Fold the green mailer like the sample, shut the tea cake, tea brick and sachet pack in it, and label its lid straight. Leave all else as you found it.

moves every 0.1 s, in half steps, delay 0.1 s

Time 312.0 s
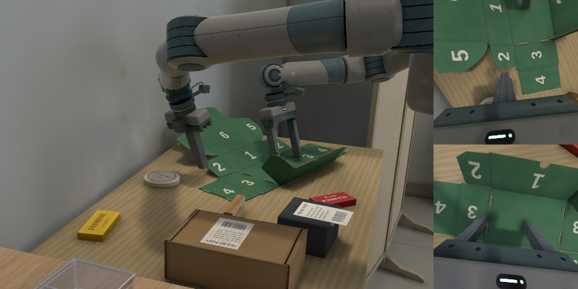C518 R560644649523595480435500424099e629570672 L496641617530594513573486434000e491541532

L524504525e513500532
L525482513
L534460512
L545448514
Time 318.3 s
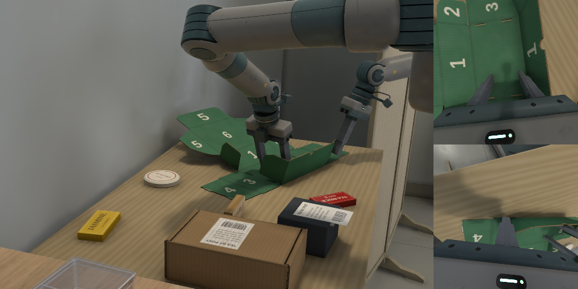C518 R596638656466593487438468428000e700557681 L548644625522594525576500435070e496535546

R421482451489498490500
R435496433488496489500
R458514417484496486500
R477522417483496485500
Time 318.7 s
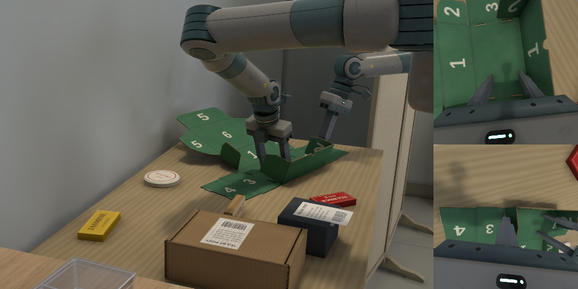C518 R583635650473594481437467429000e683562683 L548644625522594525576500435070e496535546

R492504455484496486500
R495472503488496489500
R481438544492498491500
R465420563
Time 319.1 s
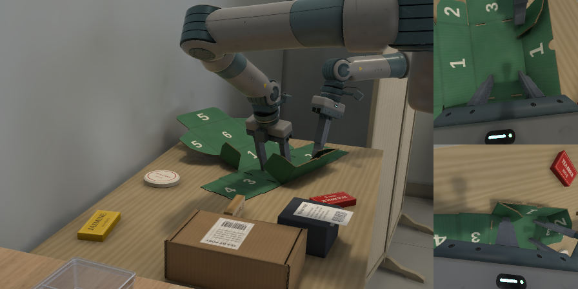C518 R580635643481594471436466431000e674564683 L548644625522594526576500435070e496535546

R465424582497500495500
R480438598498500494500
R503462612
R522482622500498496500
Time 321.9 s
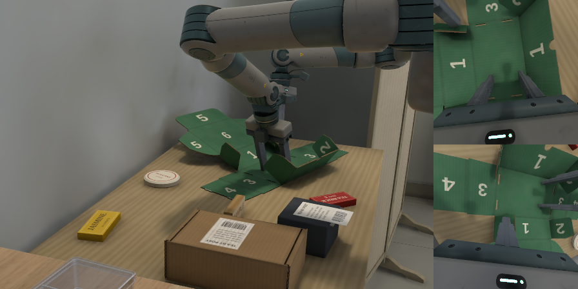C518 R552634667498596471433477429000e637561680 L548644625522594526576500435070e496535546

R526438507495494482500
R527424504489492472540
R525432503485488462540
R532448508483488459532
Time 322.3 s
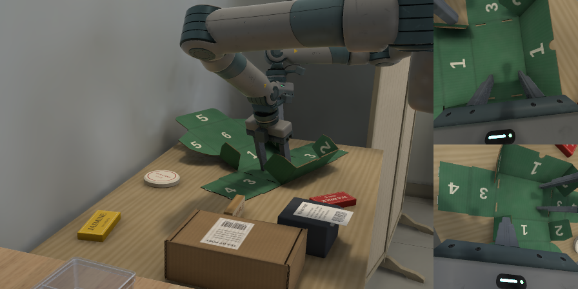C518 R554628667508595469433482428012e633558680 L548644625522594526576500435070e496535546

R541476519483488459500e417468475
R543508529483488463500e417476468
R523548535488492474500
R498578534
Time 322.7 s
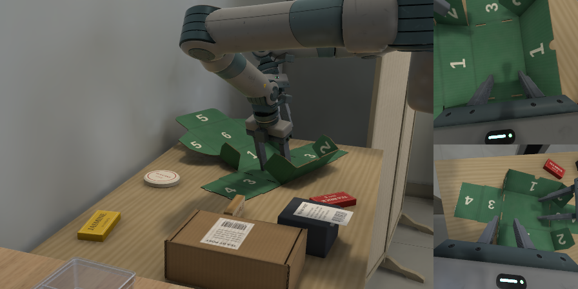C518 R560623669531586461435490425044e621552676 L548644625522594526576500435070e496535546

R489578524
R493560512
R499534506
hold
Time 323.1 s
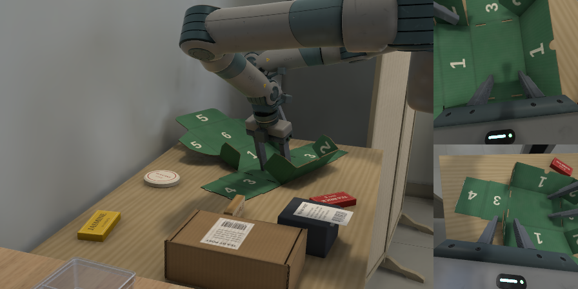C518 R559634674537583458435491424044e609555668 L548644625522594526576500435070e496535546

R500504500
R502500499502500499460
R501500497502500499460
R502500499500500500473
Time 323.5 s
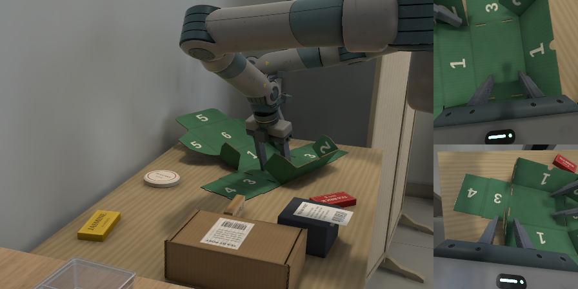C518 R559636674537583459435492424027e608556667 L548644625522594526576500435070e496535546

hold
R503500501
hold
hold
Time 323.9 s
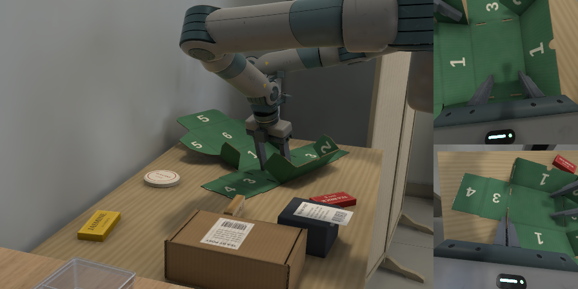C518 R559636674537583459436491424002e608556667 L548644625522594526576500435070e496535546

L496492491
R503500501503500501500 L489468483
R506500498510500508500 L484440475
R512500492517500515500 L482416476
R517500489521500522500 L479408471501502502500
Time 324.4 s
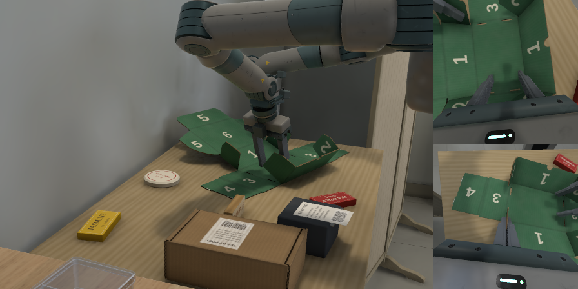C518 R559636674536585461436492424002e610556668 L546638623522594526576500435070e495532543

R518500488525500527500 L469402463e472428449
R516502487525500531500 L455402448501502502500
R515502486528500532500 L438416430
R514504484529500534500 L428434415501500502540
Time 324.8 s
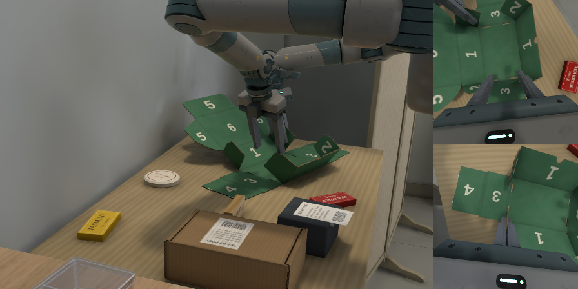C518 R561636673521594474437493423002e627555679 L541622616521594527575502434070e490521535

R512504485529500534500 L421454404501500502540e469468382
R512506485529500534500 L421470396501502502540e472476373
R511508488529500534500 L430486388501502502523e478486371
R511508488528500536500 L442500380e485496369
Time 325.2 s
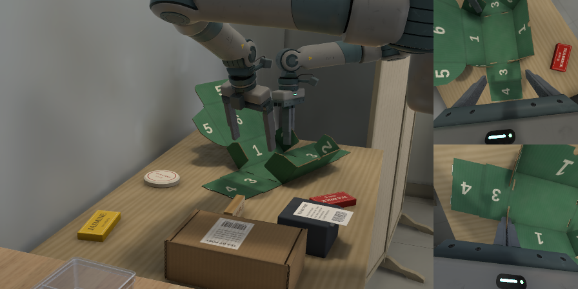C518 R563637671500600494438495422002e647555685 L526615598520594528575503434126e484513509

R511510488527500538500 L456512376501500502500e491504372
R511510488526500536500 L468524373501500502500e497514371
R511510488522500538500 L475532373e504534366
R510510489519500540500 L481546379501502502500e510552372
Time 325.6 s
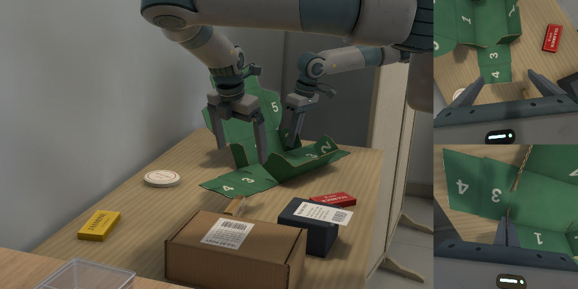C518 R564638670478597510439495421002e660557686 L519618578520594529575505434126e483515486

R511512491514502541500 L486572404
R510512493511502543500 L497594440
R509512496507504543500 L514604484
R509510496504504543500 L531596518
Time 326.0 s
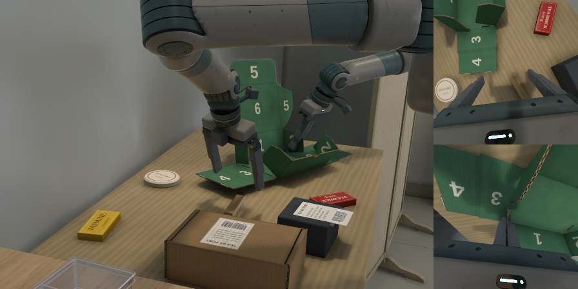C518 R566639669456588518440486421002e674562684 L518631565520594529574505433126e484525475

R508508497 L547566546e494552580
R505504497500502514500 L558534560e494536587
L565508570e497526595
L568498572e500526593
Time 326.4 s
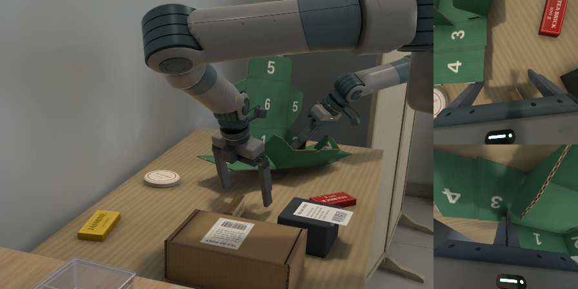C518 R567640669446582520441480422002e681564682 L525640572519594529574505433126e483532485

R498502494504500500500 L568490572501496502500e504526590
R500504496509500496500 L566484569501492502500e506524582
R498504494516500492500 L562480562501488502500e507522574
R497504492518500491500 L557476558500486500500e508516571
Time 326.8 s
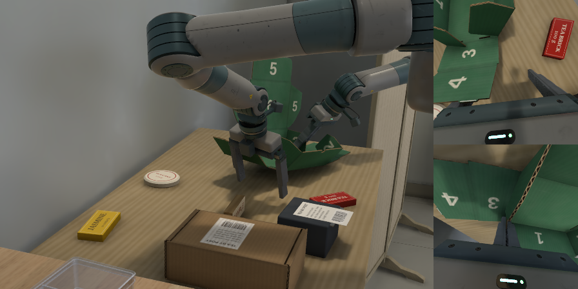C518 R567640669447581523440484421002e681565682 L536638585518594530576506436126e484536499

R497506492520500490500 L552476555502486499500e510514567
R497508492523498488500 L549474554502484499500
R495510489526496488500 L551474557504488500500
R498512489523498488500 L546482556504488502500
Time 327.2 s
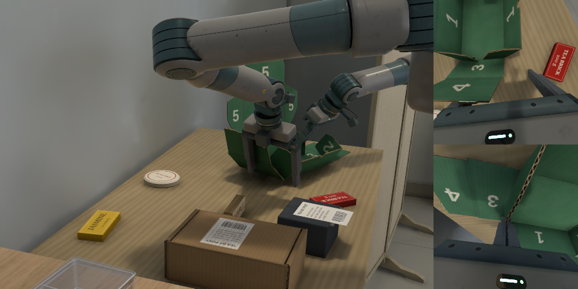C518 R566640669452581533439496421002e675567682 L544635594515593532583506444126e485539509

L529484555503486505500
R498510494505498490500 L511484557502484506494
R501510494 L482480557496488505500e510480556
L460476557491494501492e505458549
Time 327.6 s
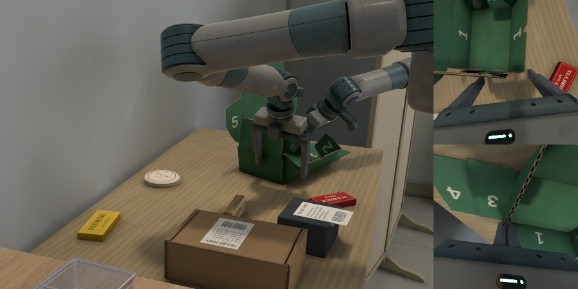C518 R566640668454580538439502421003e671570681 L548632603510594534587508451119e487542519

L447472551489500502500
L449472543490502507500
L465472527499500520500
L483474514506500532500
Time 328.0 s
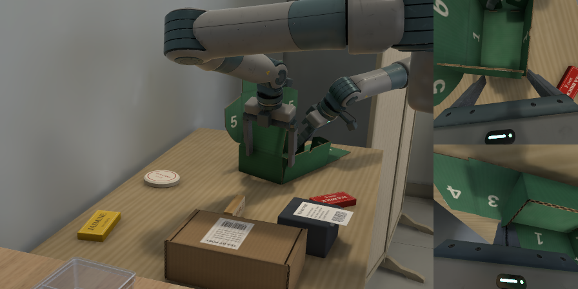C518 R566640668454580538439503421003e670570681 L541628611508596528587507452116e488535527

L496478505514500541500
L502476506518502543503e519496547
L508476512519512540500
L513478516516524535500
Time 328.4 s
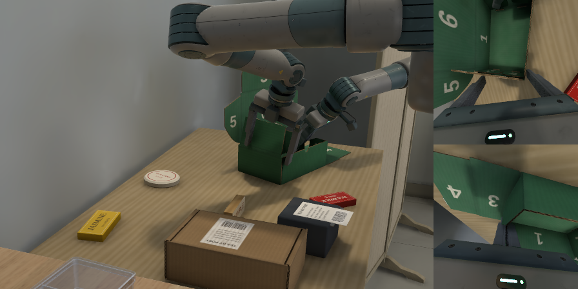C518 R566640668454580538439503421003e670570681 L540624613487593534583529452120e490533533

L517486520508534523500
L520496520499542513500
L522502519489544505500
L522508519483544499500
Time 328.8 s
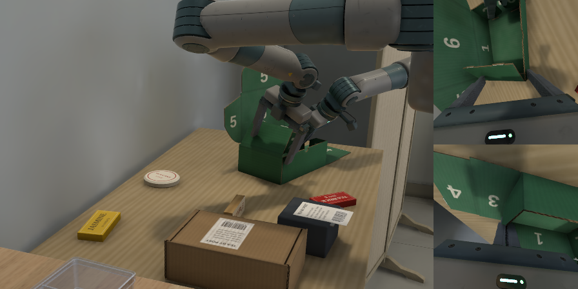C518 R566640668454580538439503421003e670570681 L543623616483590540566540436120e493529540

L524516518478542495500e518458539
L521526515473540496497
L516544506469532496500
L508558497468526499497
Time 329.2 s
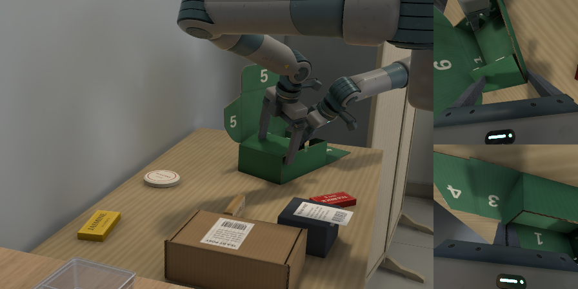C518 R566640668454580538439503421003e670569680 L546625619492595531552530420117e495524545

L497556485468524506500
L486546475473530513505
L478536474483538514500
L475530476489544512497
